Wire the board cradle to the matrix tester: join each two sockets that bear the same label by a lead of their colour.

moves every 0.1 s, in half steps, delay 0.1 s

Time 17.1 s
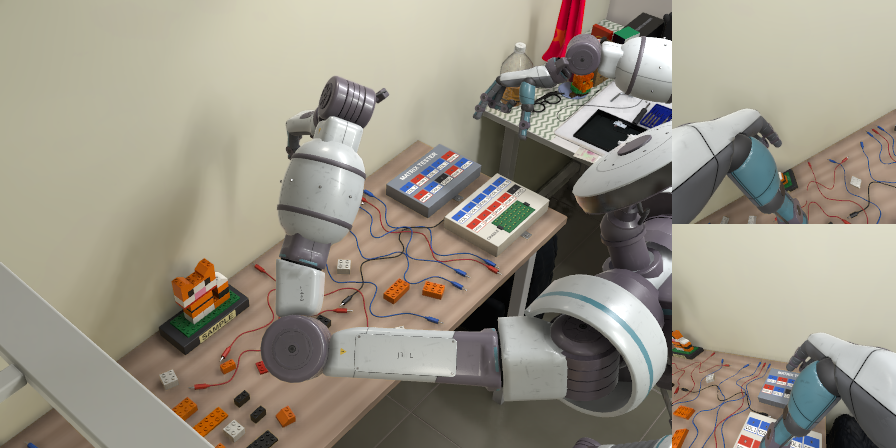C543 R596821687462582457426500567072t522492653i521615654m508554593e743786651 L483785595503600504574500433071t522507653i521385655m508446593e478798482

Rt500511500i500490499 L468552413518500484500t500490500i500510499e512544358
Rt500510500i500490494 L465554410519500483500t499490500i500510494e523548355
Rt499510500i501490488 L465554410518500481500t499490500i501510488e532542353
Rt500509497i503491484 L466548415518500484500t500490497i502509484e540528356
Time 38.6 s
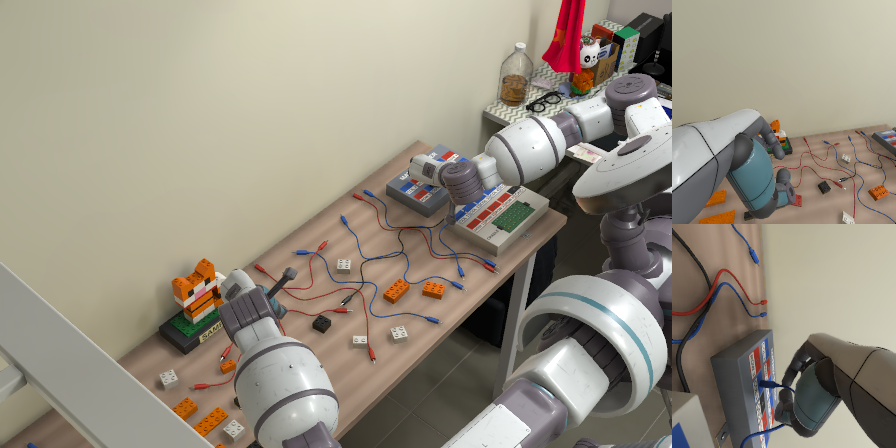C543 R560868697532558575412490546000t524546634i527569636m508555593e671802676 L462820538538582542574500433008t525462633i526422635m509446593e512785395

Rt500504499i501495499
Rt500505499i501495499
R501504501t500501499i500498499
R501508501t501507496i501493496m500500498
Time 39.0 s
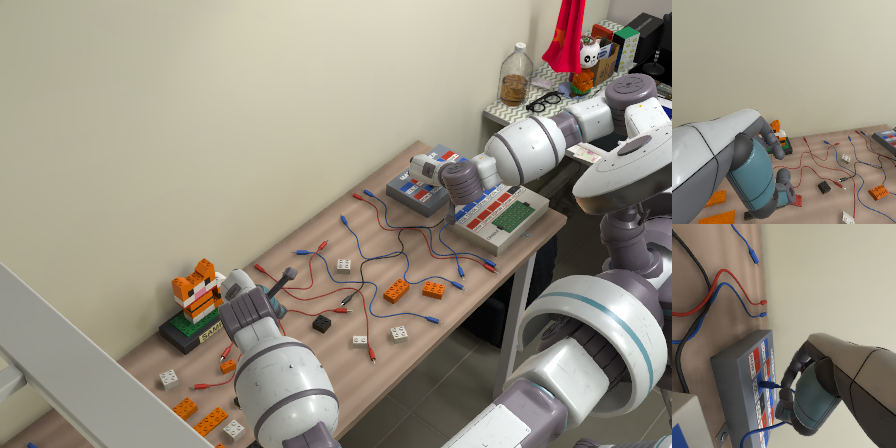C543 R560868697532558575412490546000t524547634i528567637m508555593e671802676 L462820538538582542574500433008t525462633i526422635m509446593e512785395

R503514500t501513493i502488493m500499496
R503518500t502516491i503484491
R501518501i503486492m500500496
R501520501m500500496
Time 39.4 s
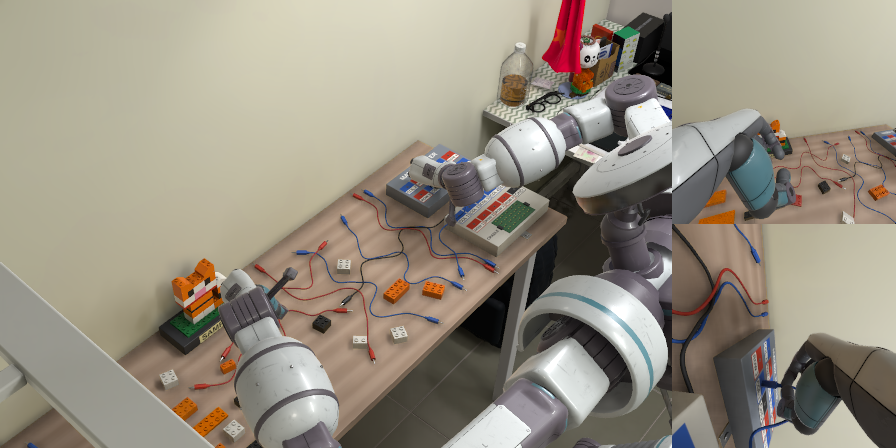C543 R560869698532558575412490546000t523551632i528564634m509554589e671803676 L462820538538582543574500433008t525462633i526422635m509446593e512785395

R503524500t503511494i502488493m500500496
R503528500t503511495m500500496
R504532502i502487493m500500496
R504534499m500500496
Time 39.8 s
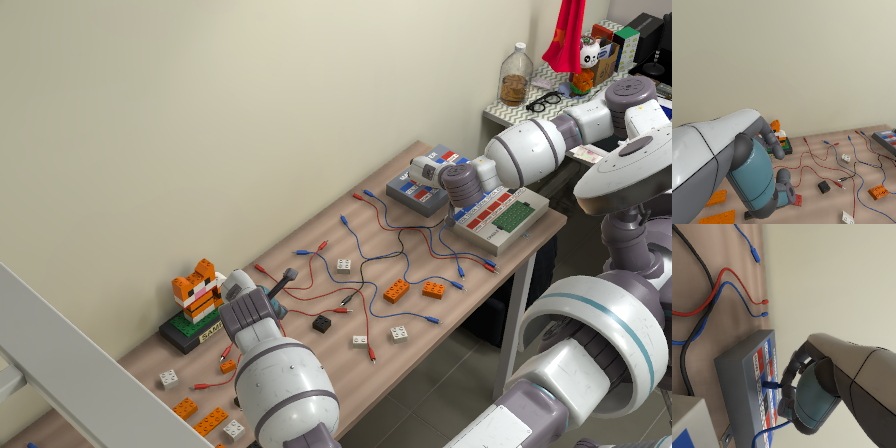C543 R560870698532558575412489546000t522552631i530565635m509554584e671804676 L462820537538582543574500433008t525462633i526422635m509446593e512785395

R507532499t505511495i501486492m500501497
Rm500501498
Rm500501498
hold
R506526500
R503512500
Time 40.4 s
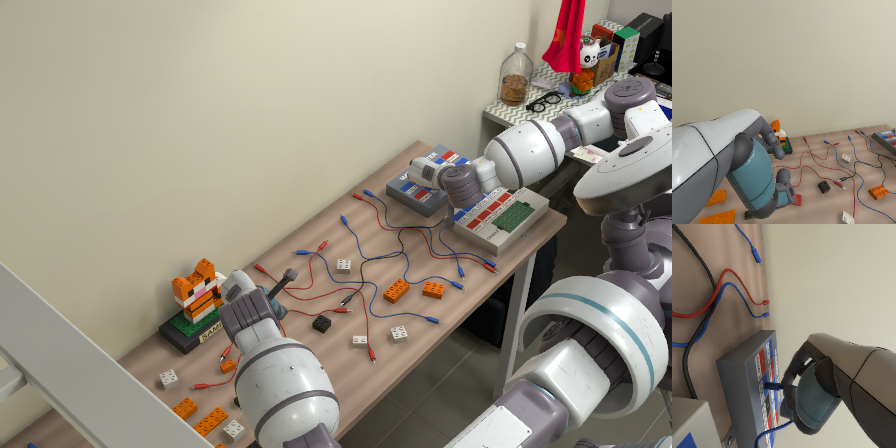C543 R560871698532559575412489546000t520553630i528566635m509555579e671804676 L462820537538582543574500433008t525462633i526422635m509446593e512785395

R503498500e499490501
R503498500t505505497i501492495m500500503
R501500499t503495501i499503499m500500507
Rt502488502i498511501m500497510
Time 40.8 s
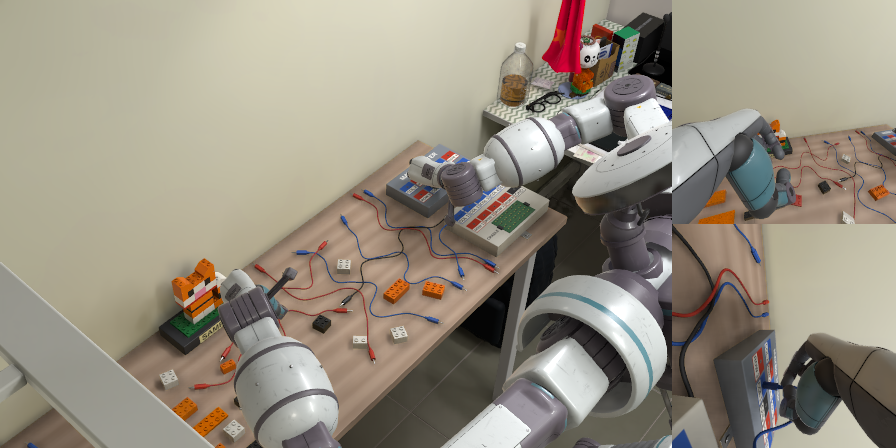C543 R560870698532558575412490546000t521552631i528565634m509555581e670803676 L462820538538582542574500433008t525462633i526422635m509446593e512785395

Rt503487503i498513501m500499505
R500502500t504488503i499511501m500500503
Rt502496501i500503500m500500503
Rm500500505
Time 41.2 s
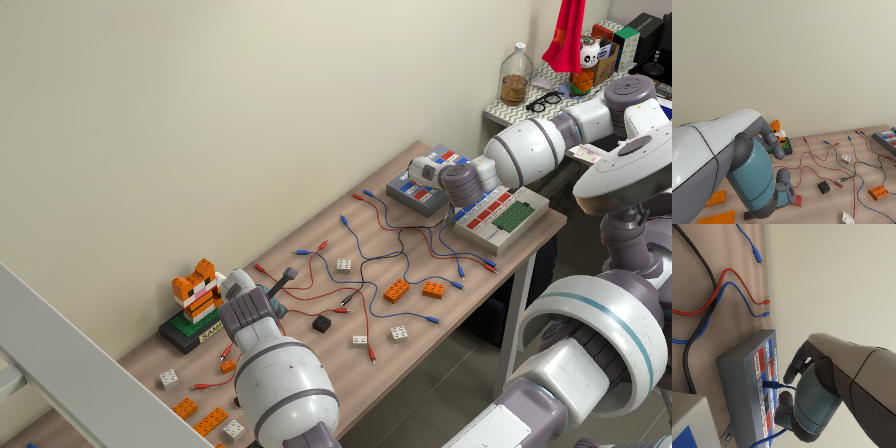C543 R560870698532558575412490546008t525538634i526579635m509554588e670803676 L462820538538582542574500433008t525462633i526422635m509446593e512785395

hold
Rm500501502
hold
hold
hold
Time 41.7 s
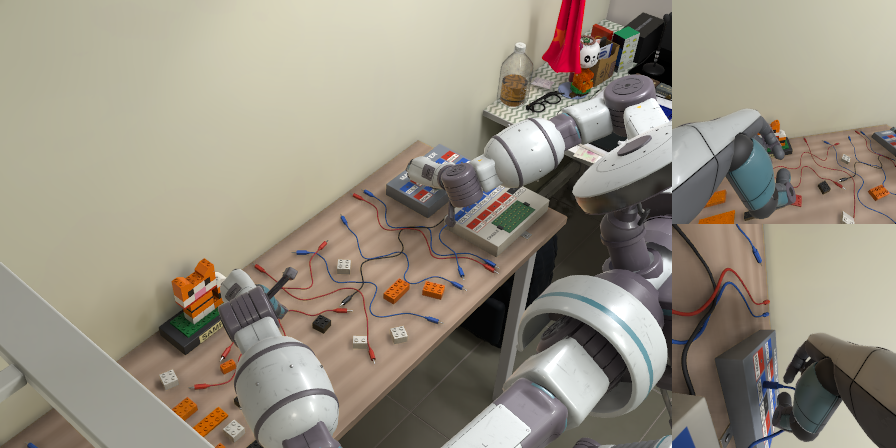C543 R560870698532558575412490546007t525539634i527578635m509554593e670803676 L462820538538582542574500433008t525462633i526422635m509446593e512785395

hold
R499498496
R496494493
R494488484
R490482477t499500500
R486470470
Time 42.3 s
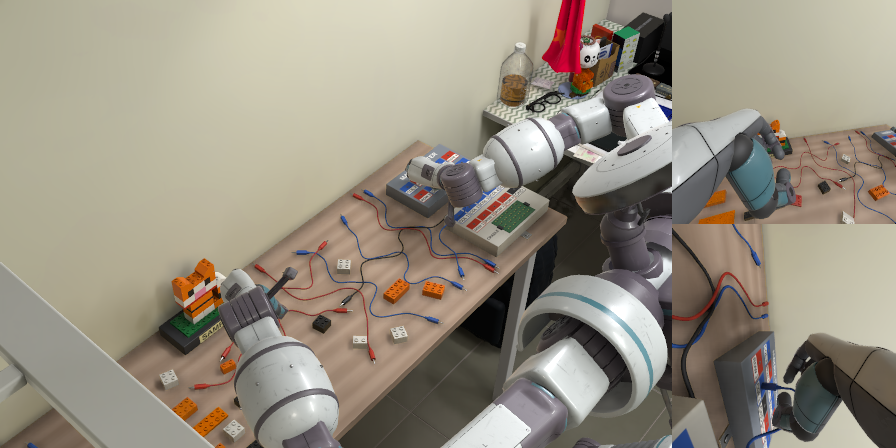C543 R559868695532558575412490546007t525539634i527578635m509554593e669803676 L462820538538582542574500433008t525462633i526422635m509446593e512785395

R486458464i500501500
R491452463494498500500e491478502
R496450466489496499500e503472503
R502450466480494502500e521470503
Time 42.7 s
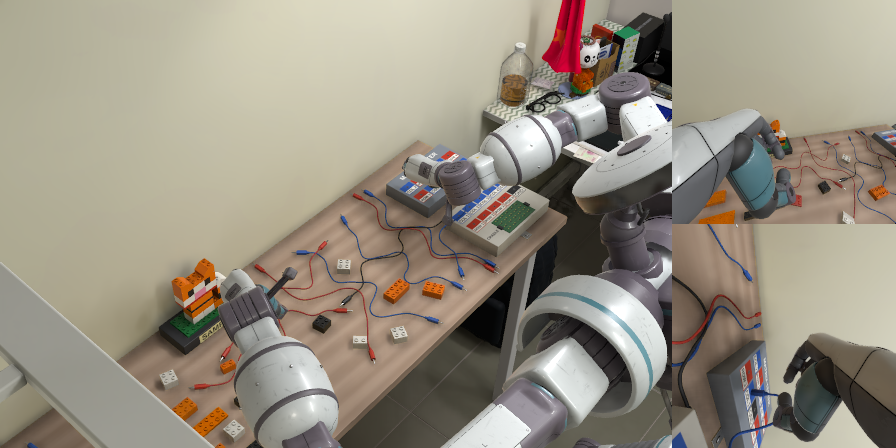C543 R557859688531560574411491545008t524539634i527579635m509554593e667799677 L462820538538582542574500433008t525462633i526422635m509446593e512785395

R509456462473492503500e537474502
R512462460469490504500e544476501
R515472457466488504500e551480500
R515476457464488502500
